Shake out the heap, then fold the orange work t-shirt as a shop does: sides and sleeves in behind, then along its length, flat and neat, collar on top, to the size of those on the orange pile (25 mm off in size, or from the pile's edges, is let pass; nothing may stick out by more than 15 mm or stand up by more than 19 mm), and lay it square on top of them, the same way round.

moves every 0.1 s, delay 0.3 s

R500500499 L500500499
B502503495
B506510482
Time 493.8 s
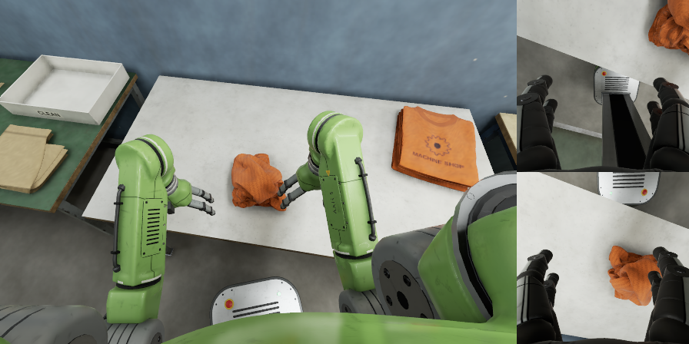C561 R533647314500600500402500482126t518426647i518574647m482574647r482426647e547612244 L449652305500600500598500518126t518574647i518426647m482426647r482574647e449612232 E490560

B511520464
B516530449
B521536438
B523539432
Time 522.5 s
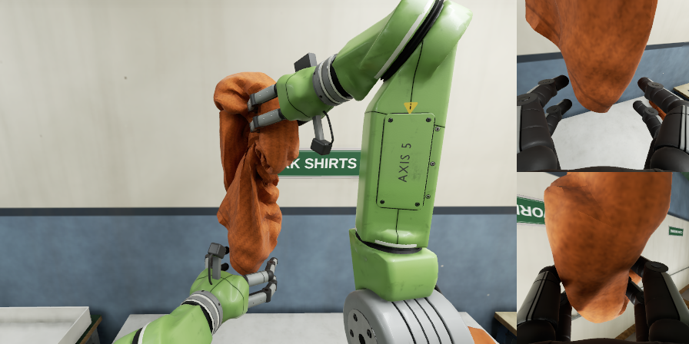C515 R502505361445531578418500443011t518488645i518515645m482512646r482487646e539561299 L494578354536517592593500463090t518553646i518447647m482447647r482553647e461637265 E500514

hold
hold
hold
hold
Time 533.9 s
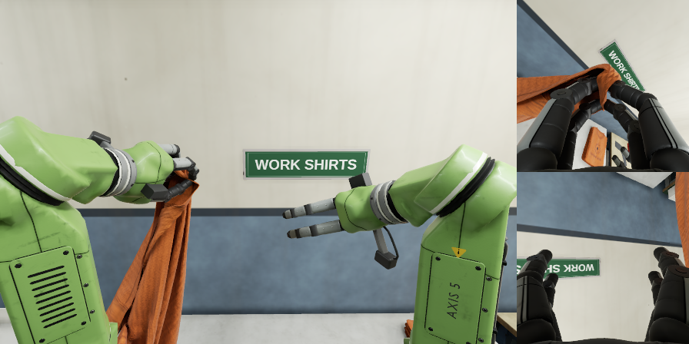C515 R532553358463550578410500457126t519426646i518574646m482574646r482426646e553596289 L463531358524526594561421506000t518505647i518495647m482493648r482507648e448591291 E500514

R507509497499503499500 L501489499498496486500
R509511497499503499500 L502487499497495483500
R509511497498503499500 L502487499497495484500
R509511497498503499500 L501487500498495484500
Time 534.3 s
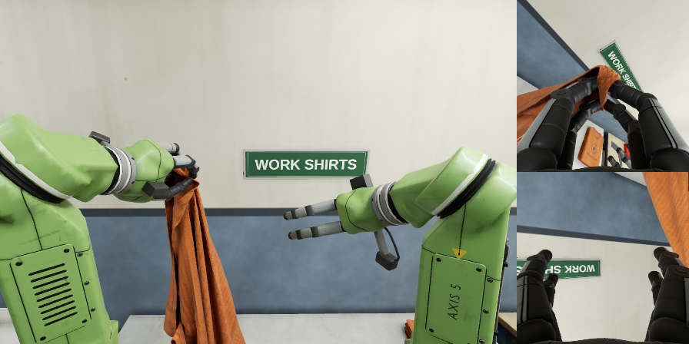C515 R533555358464551578409500458126t519426646i518574646m482574646r482426646e554596288 L463529358524525594556417508000t519505647i518495647m482493648r482507648e448590291 E500514

R509511498499503499500e503509500 L501487500498496483500
R509511498499503500500e503509501 L501487499498496483500
R509511498498503500500e503508499 L502487499497495484500
R509512497498503499500e502507496 L502487499498495484500
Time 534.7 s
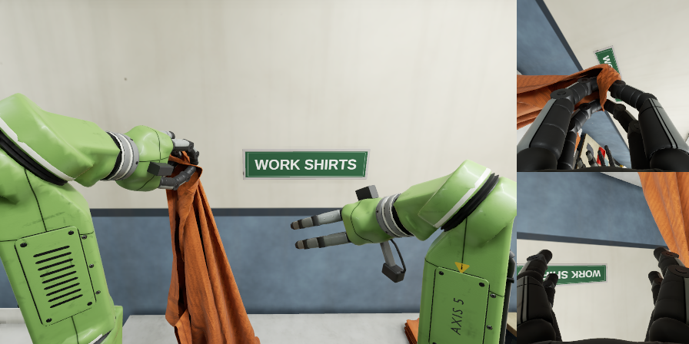C515 R537559357468553579407500463126t519426646i518574646m482574646r482426646e554600286 L464524359523524594534407515000t519505646i518495647m482493648r482507648e449586293 E500514

R509512496499503499500e501507496 L502487499498495483500
R509511497499503499500e501507496 L502487499498495483500
R509511498498503499500e502507497 L502486499497495484500
R509511497498503499500 L501488500497495484500
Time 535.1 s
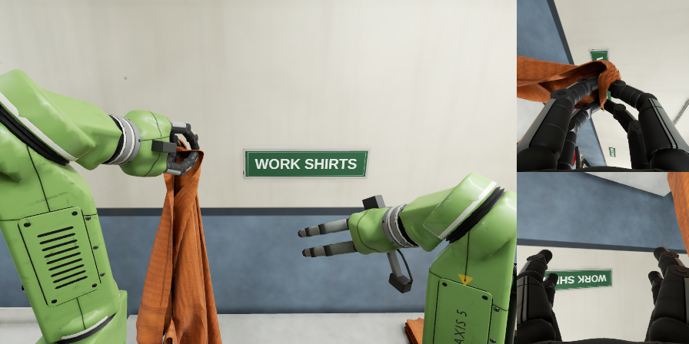C515 R541564357472555579406500466126t519426646i518574646m482574646r482426646e555603285 L465519359522522595510403520000t519505646i518495647m482493648r482507648e450582295 E500514

R509512497498503499500 L501488500498495483500
R508512497499503499500 L502487500498495483500
R508512497499503500500 L503486499498495483500
R508513497499502500500 L504487499497496483500
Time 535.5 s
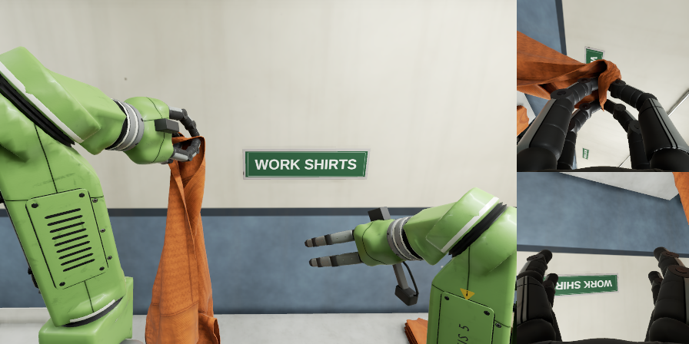C515 R545569356476557579404501471126t519426646i518574646m482574646r482426646e556607283 L465514360521521596485404524000t519505646i518495647m482493648r482506648e452578296 E500514

R508514497499502500500 L505487498497497483500
R508516496 L506486499497497483500
R508516496500501500500 L506485499498496482500
R508517496500501500500 L506486498498496482500
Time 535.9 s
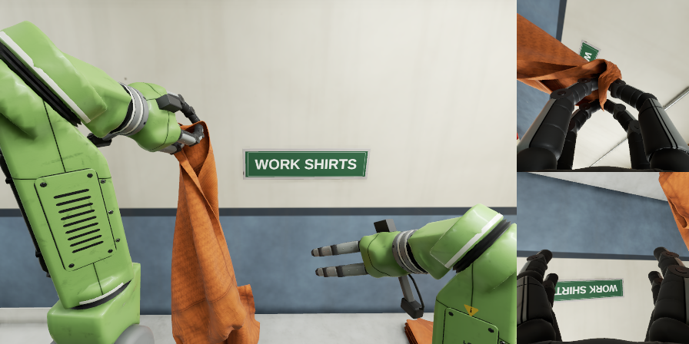C515 R548575356479558579403501474126t519426646i518574646m482574646r482426646e557611281 L467509360520520596460412527000t520505646i518495647m482493648r482506648e454573298 E500514

R508517496 L506486498498497482500
R508516495500502500500 L506486498497497483500
R507516496 L506486499497497483500
R507516496500502499500 L506486498497497482500m500546462r500457464
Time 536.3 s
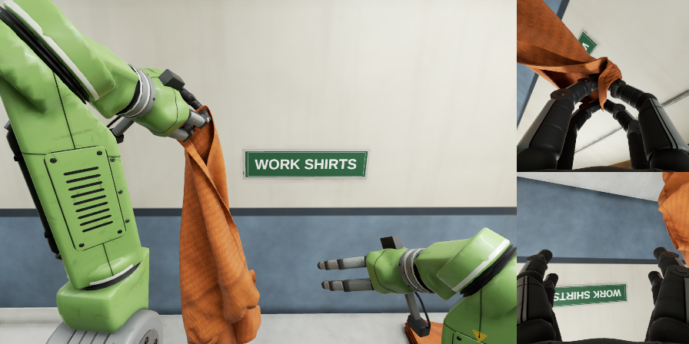C515 R552582355480558579403500476126t519426646i518574646m482574646r482426646e558617279 L469503360520519596438426527000t520505646i518495647m482493648r482506648e457568299 E500514

R507517496 L506486499497497482500
R508517496500501500500 L506486499498497483500
R508516496500501500500 L506486499498496483500
R508516496500502500500 L506486498497496482500
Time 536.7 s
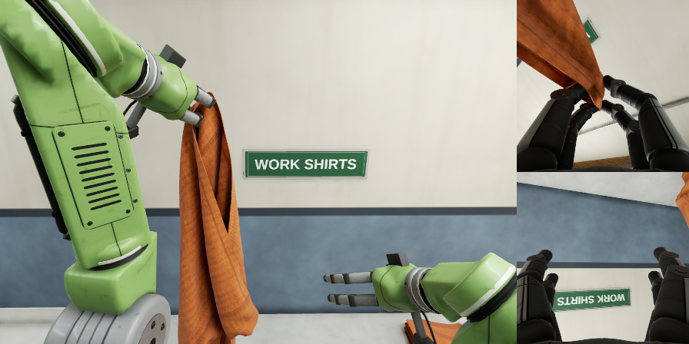C515 R555589354483558580402501478126t519426646i518574646m482574646r482426646e559624276 L472498361520519596421446527000t520505646i518495647m482494648r482503646e459563300 E500514

R507516496 L506486498497497482500
R507517496500501500500 L506486498498497482500
R507516496500501500500 L506486499498497482500
R508516496499502500500 L506486499497497482500
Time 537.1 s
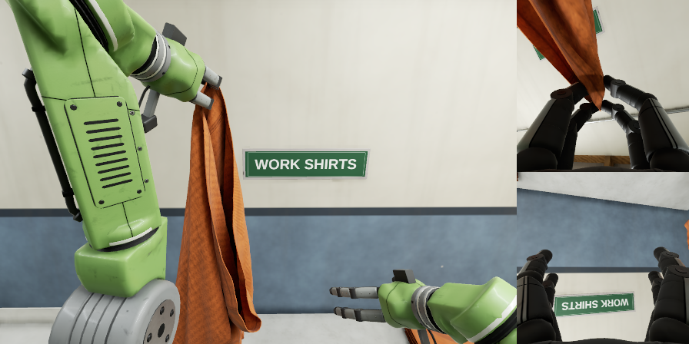C515 R558596352484557580402501480126t519426646i518574646m482574646r482426646e559630272 L475492361520518596408469525000t520505646i518495647m482494648r482503646e462558300 E500514

R507516496 L505487499497497484500m500547461
R504510497 L503491498499498490500
L500496497500499496500
hold
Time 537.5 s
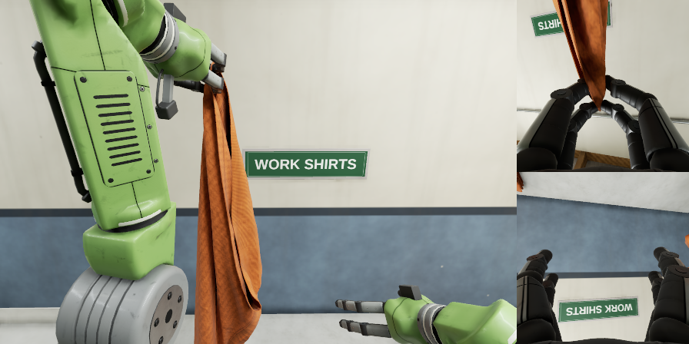C515 R562604351486558580402501482126t519426646i518574646m482574646r482426646e559635268 L478487361520517596402494521000t520505646i518495647m482493648r482503646e465553300 E500514

hold
hold
hold
R499499498
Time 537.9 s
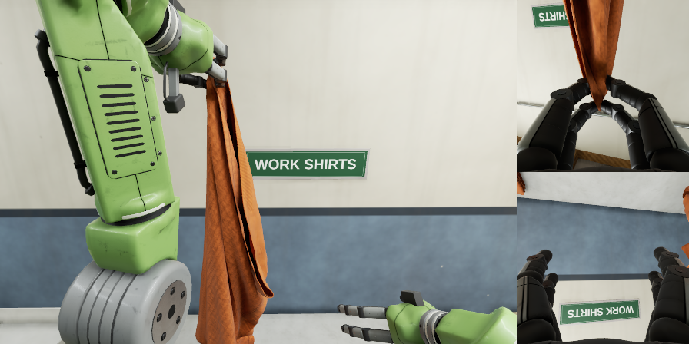C515 R563606351486558580402501482126t519426646i518574646m482574646r482426646e559637267 L478485361520517597402500520000t520505646i518495647m482493648r482503646e466551300 E500514

R498499498 L498499498
hold
hold
R499499499
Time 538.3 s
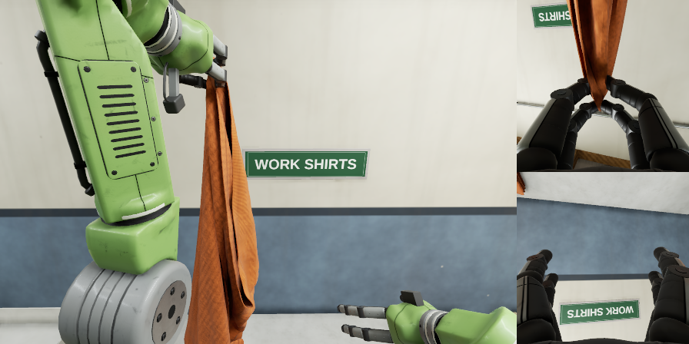C515 R563606351486558580402501482126t519426646i518574646m482574646r482426646e559637267 L478485361520517597402500520000t520505646i518495647m482493648r482503646e466551300 E500514

hold
hold
hold
hold
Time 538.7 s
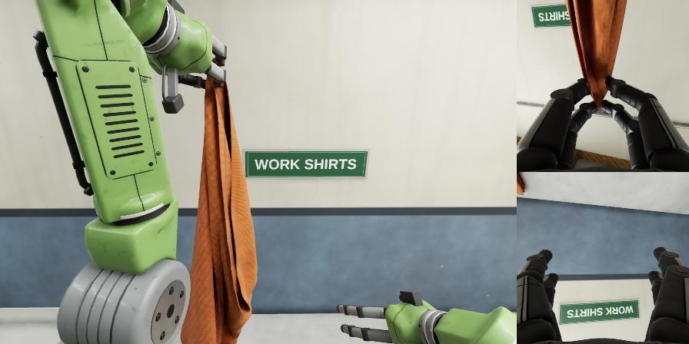C515 R562606351486558580402501482126t519426646i518574646m482574646r482426646e559637267 L478485361520517597402500520000t520505646i518495647m482493648r482503646e465551300 E500514

hold
hold
hold
hold
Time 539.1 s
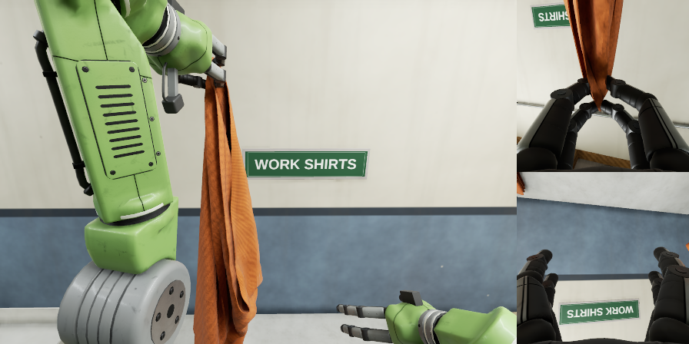C515 R562606351486558580402501482126t519426646i518574646m482574646r482426646e559637267 L478485361520517597402500520000t520505646i518495647m482493648r482503646e465551300 E500514

hold
hold
E500507
E500529
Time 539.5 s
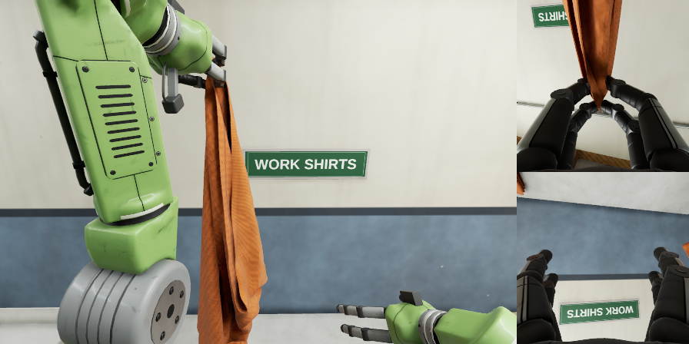C515 R562606351486558580402501482126t519426646i518574646m482574646r482426646e559637267 L478485361520517597402500520000t520505646i518495647m482493648r482503646e465551300 E500514

E500558
E500580
E500583
E500563
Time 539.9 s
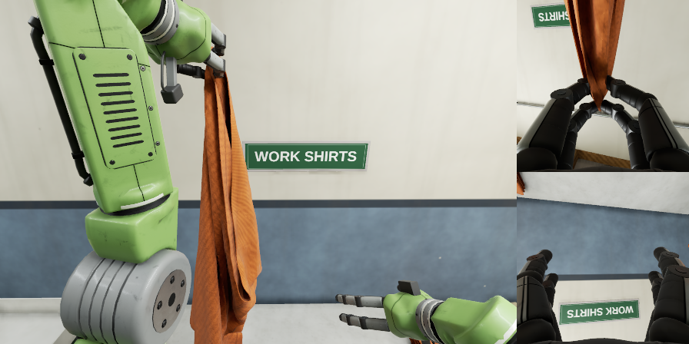C518 R562604351486558580402501482126t519426646i518574646m482574646r482426646e559636267 L478484361520517597402500520000t520505646i518495647m482493648r482503646e465550300 E500517

hold
hold
hold
hold
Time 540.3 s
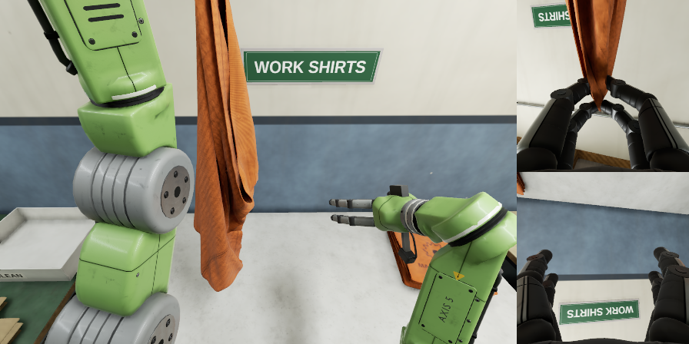C536 R562596352486558580402501482126t519426646i518574646m482574646r482426646e559627268 L478476362519517597402500520000t520505646i518495647m482493648r482503646e465542301 E500535

hold
hold
hold
hold
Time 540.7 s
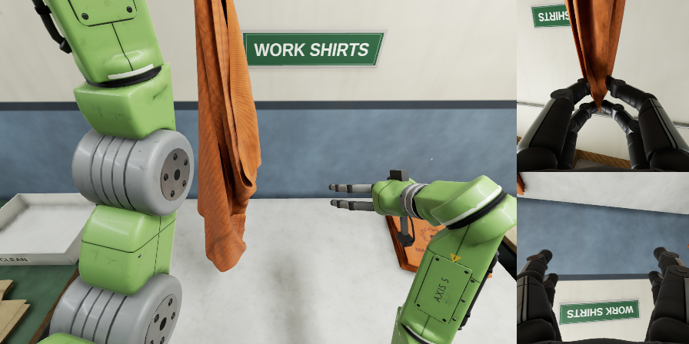C538 R562595352486558580402501482126t519426646i518574646m482574646r482426646e559627268 L478475363519517597402500520000t520505646i518495647m482493648r482503646e465541301 E500537

hold
hold
hold
hold
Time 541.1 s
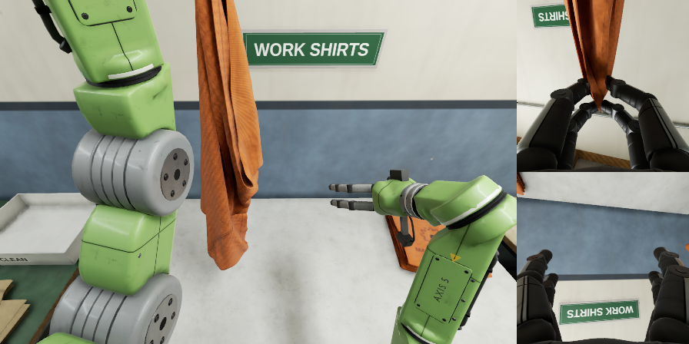C538 R562595352486558580402501482126t519426646i518574646m482574646r482426646e559627268 L478475363519517597402500520000t520505646i518495647m482493648r482503646e465541301 E500537

hold
hold
hold
hold
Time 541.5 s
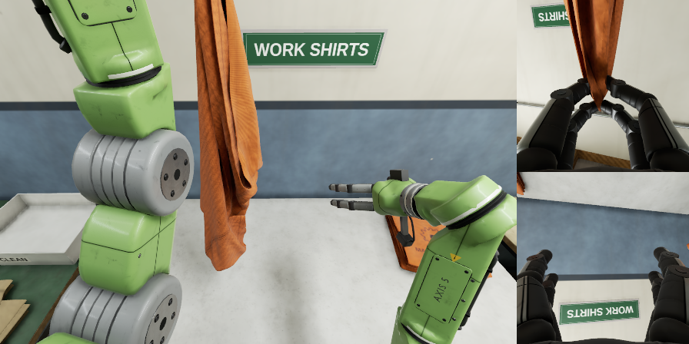C538 R562595352486558580402501482126t519426646i518574646m482574646r482426646e559627268 L478475363519517597402500520000t520505646i518495647m482493648r482503646e465541301 E500537

hold
hold
hold
hold
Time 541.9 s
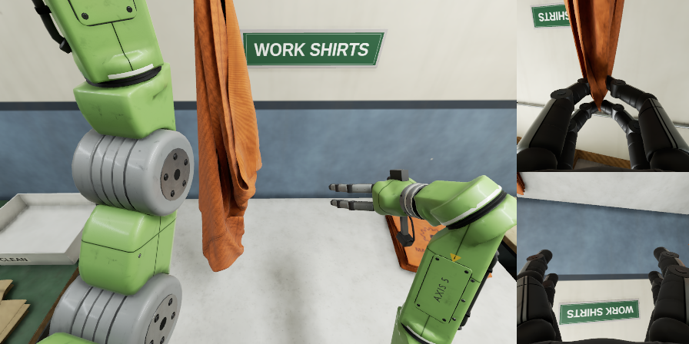C538 R562595352486558580402501482126t519426646i518574646m482574646r482426646e559627268 L478475363519517597402500520000t520505646i518495647m482493648r482503646e465541301 E500537

hold
hold
hold
hold
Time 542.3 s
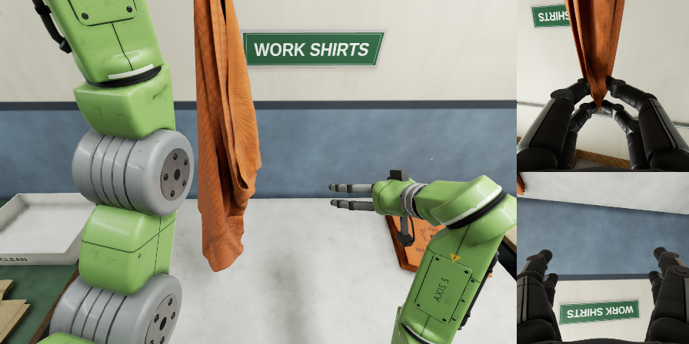C538 R562595352486558580402501482126t519426646i518574646m482574646r482426646e559627268 L478475363519517597402500520000t520505646i518495647m482493648r482503646e465541301 E500537

hold
hold
hold
hold
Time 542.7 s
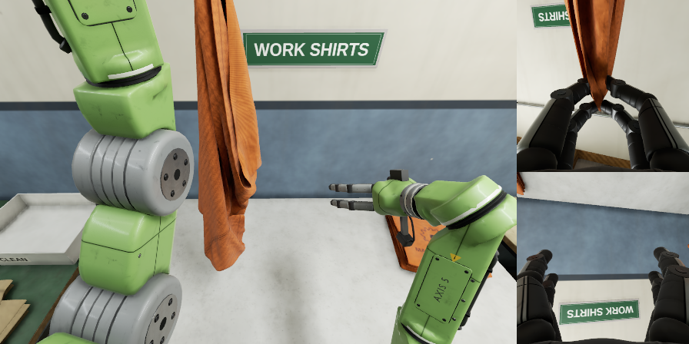C538 R562595352486558580402501482126t519426646i518574646m482574646r482426646e559627268 L478475363519517597402500520000t520505646i518495647m482493648r482503646e465541301 E500537

hold
hold
hold
R482496494504496501500t500502500i500498500m500498500r500502500
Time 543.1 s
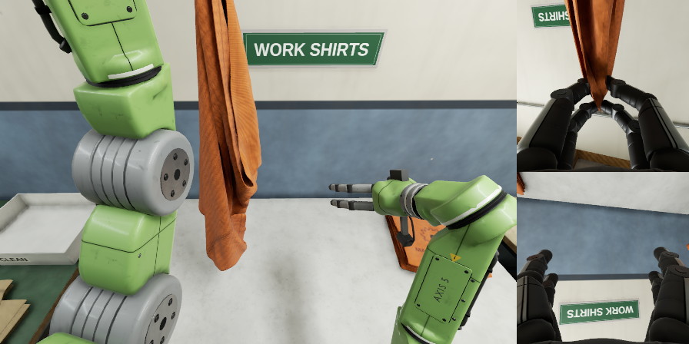C538 R562595352486558580402501482126t519426646i518574646m482574646r482426646e559627268 L478475363519517597402500520000t520505646i518495647m482493648r482503646e465541301 E500537

R464492488507492503500t500507500i500492500m500493500r500508500
R455491485508490503500t500512500i500487500m500488500r500513500 L499499497
R455491485508490503500t500511500i500488500m500488500r500512500
R455491486507490504500t500508500i500488500m500489500r500512500
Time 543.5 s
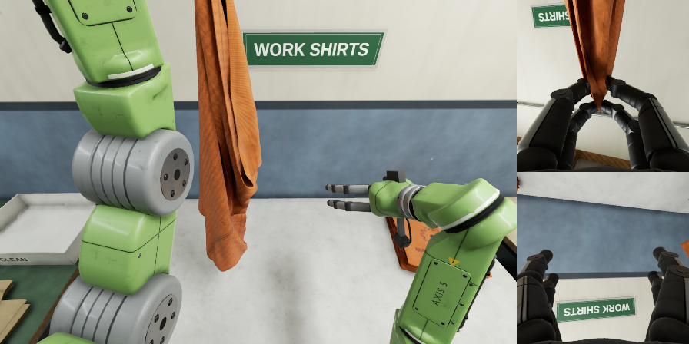C538 R557594351482555581402500478126t519428646i518573646m482572647r482427646e558628267 L478475363519517597402500520000t520505646i518495647m482493648r482503646e465541301 E500537

R456491487507490504500t500506500i500488500m500489500r500512500
R456492487508489504500t500505500i500488500m500488500r500512500
R456492487508489503500t500506500i500489500m500489500r500511500
R456491487508489503500t500507500i500495500m500495500r500505500
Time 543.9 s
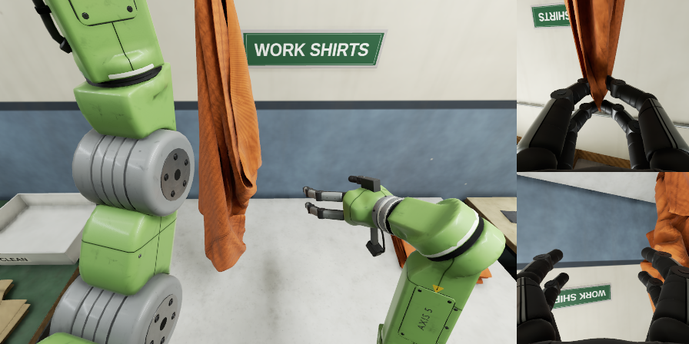C538 R539590346468545583406499465099t519441647i518556647m482557647r482443647e554632264 L478475363519517597402500520000t520505646i518495647m482493648r482503646e466541301 E500537

R456491486508490504500t500508500i500496500m500495500r500504500
R456491486507490504500t500509500
R459492487507490503500t500505500i500486499m500487499r500514499
R473494491505493502500t500499500i500499500m500499500r500501500
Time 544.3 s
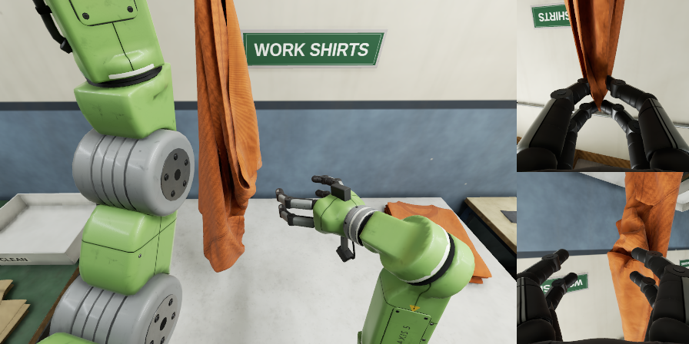C538 R520587341454534582413500452080t519449647i518545647m482546647r482455647e549638264 L478475363519517597402500520000t520505646i518495647m482493648r482503646e466541301 E500537

Rt500502500
R499499498t500502500
Rm500502500
hold
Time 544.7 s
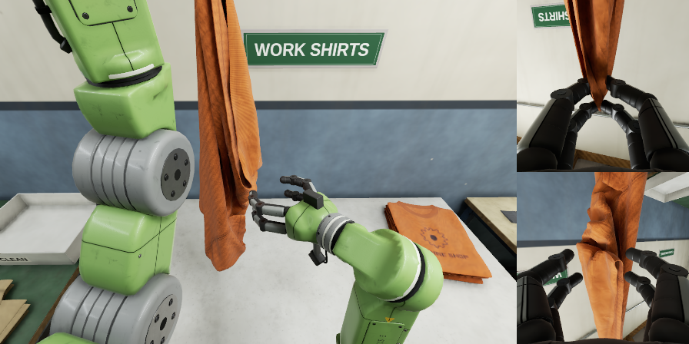C538 R506584337445525579418501443069t519454647i518539646m482540647r482461646e544642267 L478475363519517597402500520000t520505646i518495647m482493648r482503646e466541301 E500537

hold
R500500499
hold
hold
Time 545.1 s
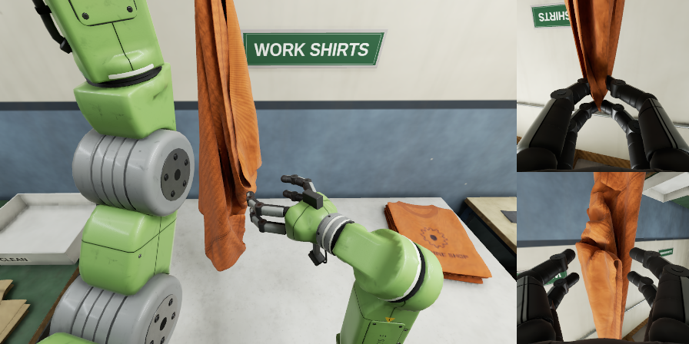C538 R506584337444525579418500442070t519457647i518543647m482543647r482457647e544642267 L478475363519517597402500520000t520505646i518495647m482493648r482503646e465541301 E500537

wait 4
R495497496502505501500t500502500i500498500m500498500r500502500e492504499 Le500500502
R490495493504510502500t500505500i500495500m500495500r500505500e485504488
R488494491505513503500e483504479
R487493491505513503500t500505500i500495500m500495500r500505500e486503476
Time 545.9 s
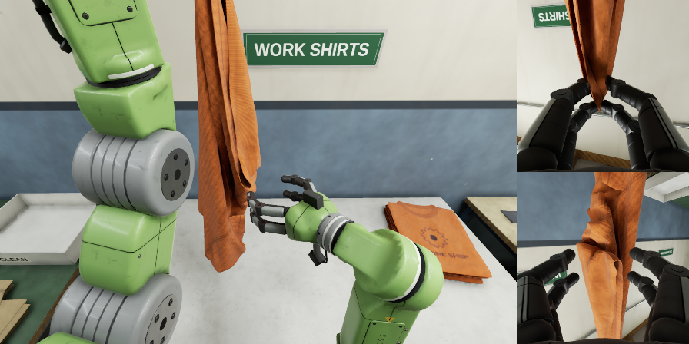C538 R506584337444525579418500442070t519457647i518543647m482543647r482457647e544642267 L478475363519517597402500520000t520505646i518495647m482493648r482503646e466541301 E500537

R487494492505513502500t500504499i500494499m500494499r500506499e488502477
R488494494505513502500t500512498i500483497m500483497r500517497
R489494497504513498500t500503500i500496500m500496500r500504500
R489493500502512494500t500497501i500504501m500504501r500496501
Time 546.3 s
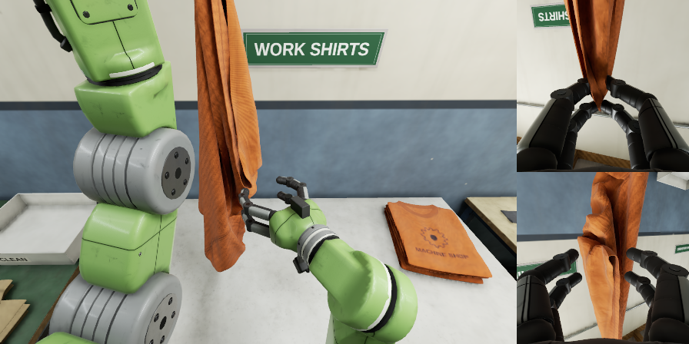C538 R502582335457519588410500456060t519462647i518538647m482538647r482462647e538644260 L478475362519517597402500520000t520505646i518495647m482493648r482503646e466541301 E500537

R488492502501513493500
R488493504501513493500
R488494505501513492500
R490494506502512492500i500501500
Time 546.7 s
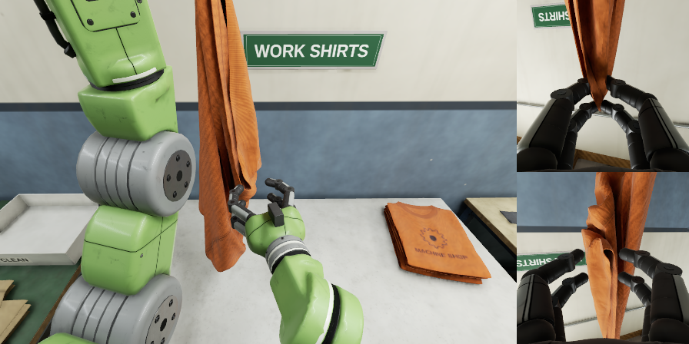C538 R498580334474515595404505473048t519467646i518531646m482531646r482469646e531644256 L478476363519517597402500520000t520505646i518495647m482493648r482503646e466542302 E500537

R494496508501508495500
R497499511
R500501513
R500502514
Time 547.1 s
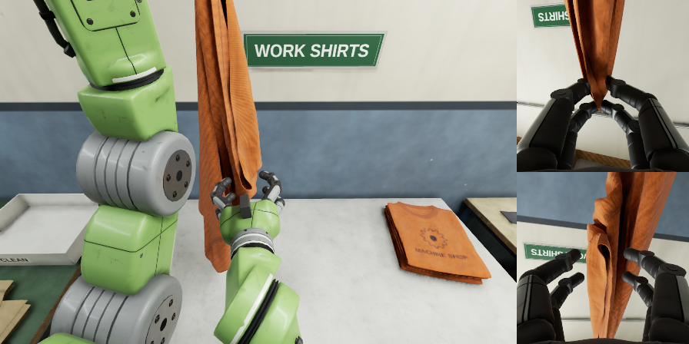C538 R494578337494515599402516491055t519464647i518535646m482535647r482465646e521640257 L478476363519517597402500520000t520505646i518495647m482493648r482503646e466542302 E500537

R500502515
R500501514
R500500508
R500500502
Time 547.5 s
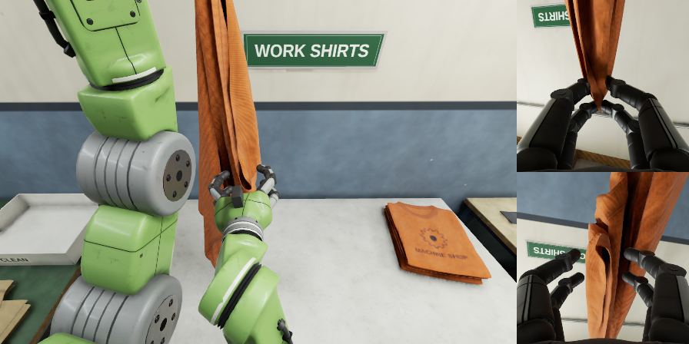C538 R492578343497515599402517494055t519464647i518535646m482535647r482465646e519639260 L478476363519517597402500520000t520505646i518495647m482493648r482503646e466542302 E500537

hold
hold
hold
hold
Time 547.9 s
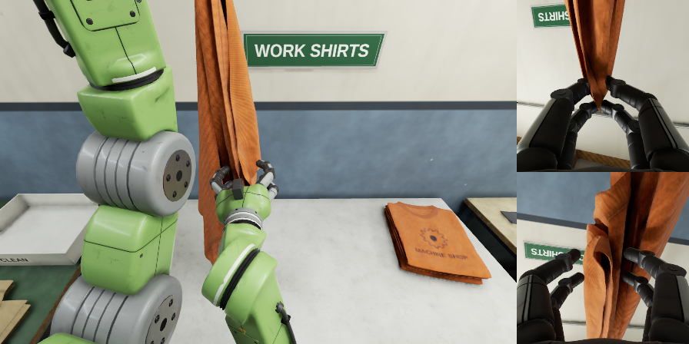C538 R492579347497515599402517494055t519464647i518535646m482535647r482465646e520638262 L478476363519517597402500520000t520505646i518495647m482493648r482503646e466542302 E500537

hold
Rt500505500i500495500m500495500r500505500
hold
Rt500505500i500495500m500495500r500505500
Rt500506500i500495500m500495500r500505500
Rt500506500i500495500m500495500r500505500
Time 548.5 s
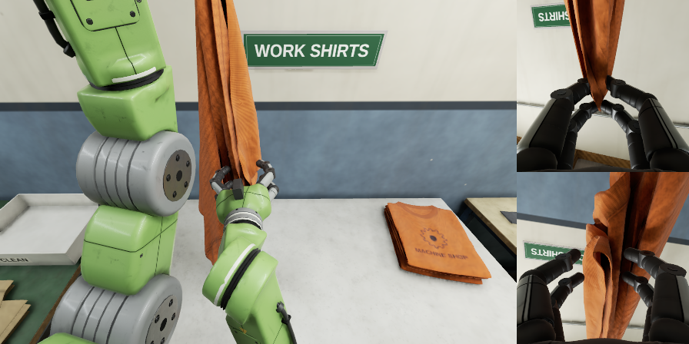C538 R492579347497515599402517494053t519465647i518535646m482535647r482465646e520638262 L478476363519517597402500520000t520505646i518495647m482493648r482503646e466542302 E500537

Rt500506500i500495500m500495500r500505500
Rt500506500i500495500m500495500r500505500
Rt500506500i500495500m500495500r500505500
Rt500506500i500495500m500495500r500505500
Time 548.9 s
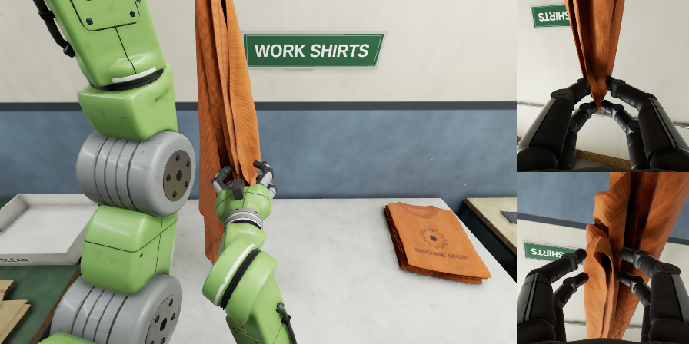C538 R492579347497515599402517494039t519473647i518528646m482528647r482472646e520638262 L478476363519517597402500520000t520505646i518495647m482493648r482503646e466542302 E500537

Rt500506500i500495500m500495500r500505500
Rt500506500i500495500m500495500r500505500
Rt500506500i500495500m500495500r500505500
Rt500506500i500495500m500495500r500505500
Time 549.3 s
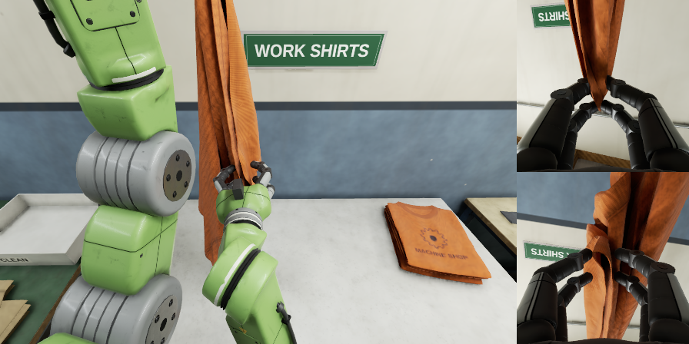C538 R492579347497515599402517494026t519481647i518522646m482522647r482478646e520638262 L478476363519517597402500520000t520505646i518495647m482493648r482503646e466542302 E500537

Rt500506500i500495500m500495500r500505500
Rt500506500i500495500m500495500r500505500
Rt500506500i500495500m500495500r500505500
Rt500506500i500495500m500495500r500505500
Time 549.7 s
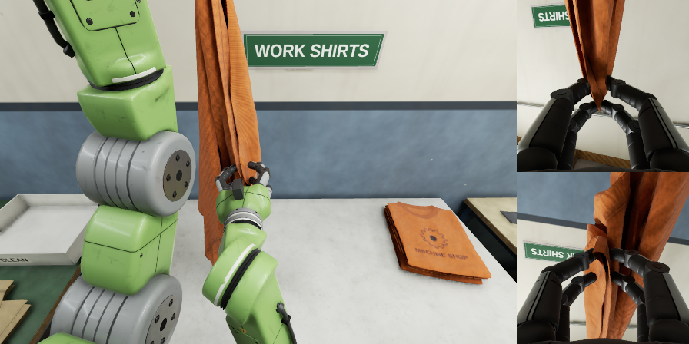C538 R492579347497515599402517494012t519488647i518516646m482516647r482484647e520638262 L478476363519517597402500520000t520505646i518495647m482493648r482503646e466542302 E500537

Rt500506500i500495500m500495500r500505500
Rt500505499i500494500m500495500r500505500
Ri500493499m500494500r500505500
Rt500504498i500497498m500494499r500506499
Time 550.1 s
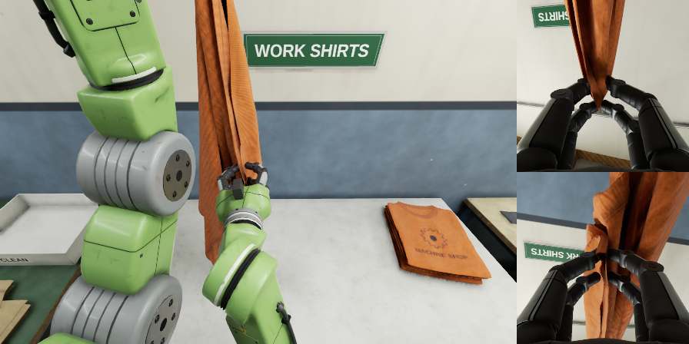C538 R492579347497515599402517494001t519495647i518512647m482511647r482490647e520638262 L478476363519517597402500520000t520505646i518495647m482493648r482503646e466542302 E500537

Rm500492499r500507499
Rm500495498r500506498
Rt500515492i500478490m500479489r500521489
Rt500526484i500462478m500464475r500536475
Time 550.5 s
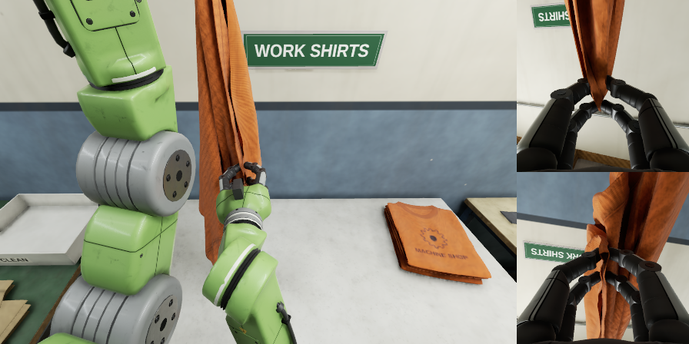C538 R492579347497515599402517494000t519496648i518512648m482508648r482492648e520638262 L478476363519517597402500520000t520505646i518495647m482493648r482503646e466542302 E500537

Rt500534475i500452464m500454461r500546462
Ri500453465m500454462
hold
Rt500533476
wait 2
R514489501500498494500 L493504496498498494500
R527479504499496488500 L484509495496497489500
R534475506498495486500 L480512495495496486500
R534475506498496486500 L480512496495496486500
R533475506498496486500 L480511495495496486500
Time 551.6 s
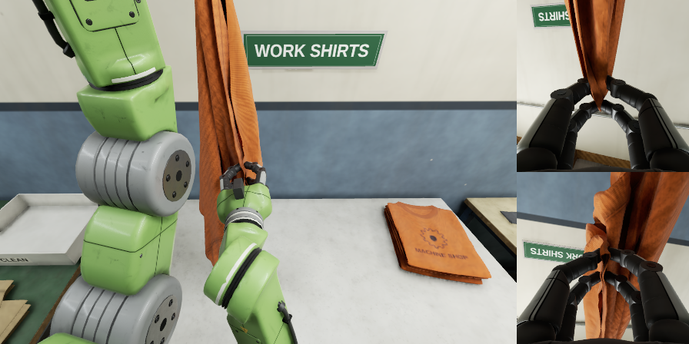C538 R494577347496515599402520493000t519498647i518512647m482507648r482492648e520638263 L477476362519517597402503519000t520505646i518495647m482493648r482503646e465542302 E500537

R533474506498496486500 L480511495494496487500
R533474506498496486500 L481511494494496487500
R534474505498495485500 L481511494495496486500
R533474505498495485500 L482511495495496486500
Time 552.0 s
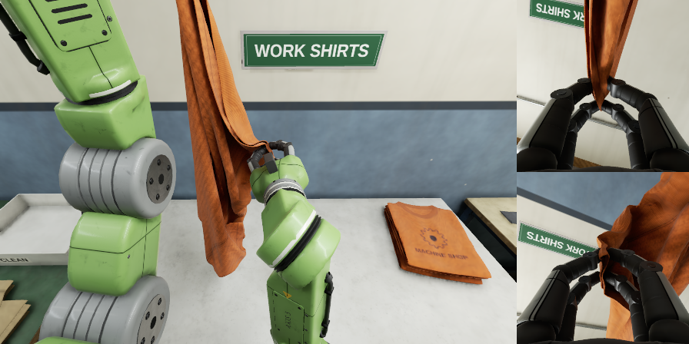C538 R508567350493519598409539486000t519498647i518512647m482507648r482492648e523630273 L468482361517520596404523513000t520505646i518495647m482494648r482503646e458546303 E500537

R531472504499496485500e513483515 L483512496494496487500e483507496
R527470503499496485500 L486513496495496487500
R523467502499494485500 L488514495495495487500
R521465501500494484500 L491514496496495488500
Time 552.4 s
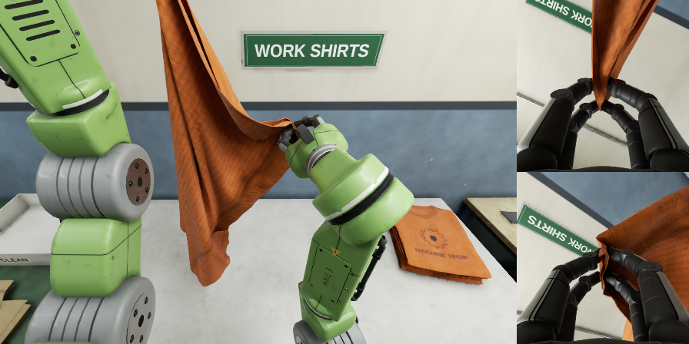C538 R521557353491524597421557478000t519498647i518512647m482507648r482492648e531618284 L460487359516524596410542505000t520505646i518495647m482493648r482503646e450548304 E500537

R520464501501494484500r500545463 L493514496496495488500
R519463500501494484500 L494515496496495488500
R519463500501494484500 L493515496496495488500
R519463500501494483500 L492515496495495488500
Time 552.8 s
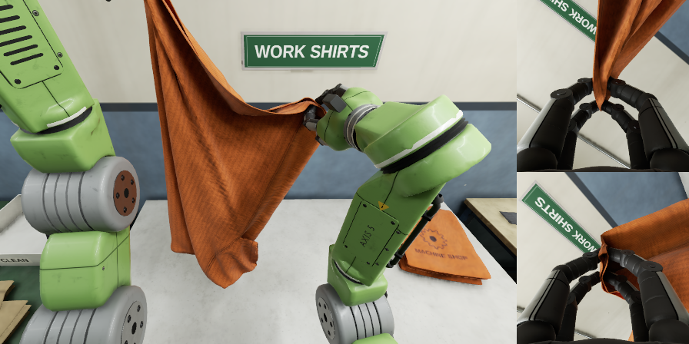C538 R531545355489527596437572472000t519498647i518512647m482507648r482492648e539604290 L455494358515527595419558496000t520505646i518495647m482493648r482503646e445553302 E500537

R518463500501494483500 L493514496495496488500
R518463500501494484500 L493514497496496488500
R518463500501494484500 L492515496496495488500
R519463500501494484500 L492515496496495488500
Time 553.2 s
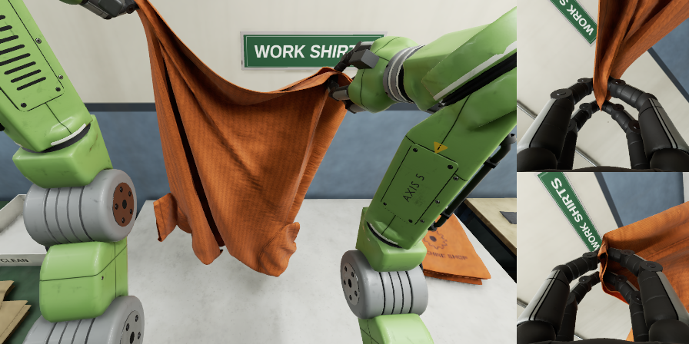C538 R539530356487530595458585468000t518498647i518512647m482507648r482492648e547588294 L451500357513530594431571487000t520505646i518495647m482493648r482503646e443558302 E500537

R518465499501495485500 L493514496496495488500
R511477498501497491500 L496508497
L499503498499499497500e502503480
R500499499
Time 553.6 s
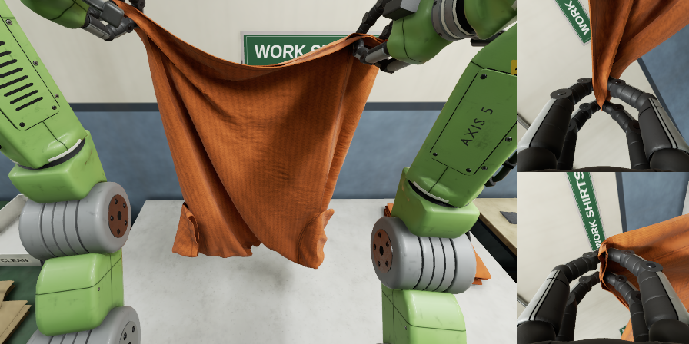C538 R547515357486533593483592465000t518498647i518512647m482507648r482493648e555571295 L448507356512533593445581479000t521504646i518495647m482493648r482503646e440563300 E500537

hold
L500498498500500500500
hold
L500500499
